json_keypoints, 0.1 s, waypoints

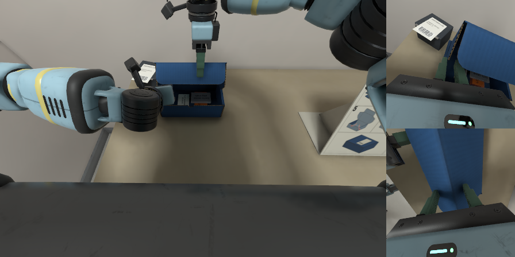R 579 -16 192, -11 -1 -99, 99 2 -11, 58. L 546 119 129, 85 4 -52, 10 -99 8, 18. Base. Head 1 60. Camera 203 1 446, 51 1 -86, 1 -100 0
{"right": {"points": [592.5, -14.8, 310.9, 540.4, -16.6, 196.0, 618.1, -15.4, 187.3]}, "left": {"points": [443.4, 113.9, 191.5, 547.9, 100.3, 130.9, 544.1, 138.3, 127.9]}, "base": [0.0, 0.0, 0.000], "head": [0.012, 1.040]}

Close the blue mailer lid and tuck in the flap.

{"right": {"points": [592.3, -14.8, 310.8, 540.4, -16.6, 195.8, 618.1, -15.4, 187.2]}, "left": {"points": [420.6, 143.2, 204.9, 524.7, 132.6, 144.1, 521.6, 164.5, 141.6]}, "base": [0.0, -0.2, 0.000], "head": [0.021, 1.037]}
